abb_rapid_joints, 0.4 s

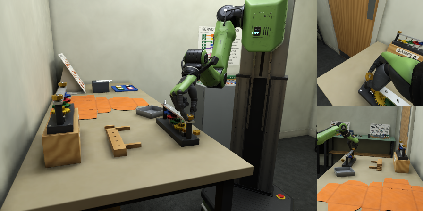R joints 29 -2 88 -74 32, 658 -122 99, 16 34 -93, 91 -41 0, 9, tips 9 31 123, 17 65 126, 7 46 63, -10 43 55. Torso joints 715. Base. Camera 1329 146 312, -84 -48 -24, -50 87 0
MoveAbsJ [28.6,-1.6,87.8,-73.9,31.8], vmax, fine, tool0;
g_MoveTo 9.4;
Set_thumb [8.9,30.8,122.7];
Set_index [16.6,64.7,125.6];
Set_middle [6.6,45.6,62.6];
Set_ring [-10.1,42.9,55.5];
Set_torso [715.1];
Set_base [0.0,0.0,0.0];

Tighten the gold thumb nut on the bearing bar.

MoveAbsJ [28.6,-1.3,87.9,-74.0,32.4], vmax, fine, tool0;
g_MoveTo 13.5;
Set_thumb [8.3,27.5,123.0];
Set_index [16.5,68.3,125.9];
Set_middle [6.6,45.2,63.0];
Set_ring [-10.0,42.5,55.8];
